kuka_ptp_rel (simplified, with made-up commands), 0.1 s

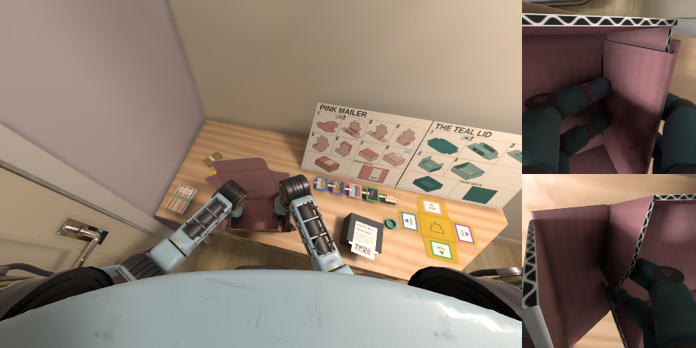R joints -9 -7 -21 102 -8 -95 -66, 342 -83 89, 1 3 -100, 8 100 3, 38, tips 18 -47 131, 19 7 132, -19 4 130, -19 -47 132. L joints 6 9 -40 83 2 -88 -55, 359 125 22, 1 18 -98, 7 98 18, 3, tips 19 15 130, 19 -5 126, -19 -5 126, -19 15 129. Torso joints 871. Base. Head 0 60. Camera 116 1 774, 50 0 -87, 0 -100 0

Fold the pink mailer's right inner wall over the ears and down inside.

R: PTP_REL {A1 -1.08, A2 0.27, A3 3.43, A4 3.36, A5 4.67, A6 -1.22, A7 -2.73}
R: GRIP(22.2)
R: SET_index({index_x 0.0, index_y 1.6, index_z 1.8})
L: PTP_REL {A1 0.01, A2 -0.06, A3 -0.05, A4 -0.05, A5 -0.07, A6 -0.01, A7 0.06}
L: GRIP(0.0)
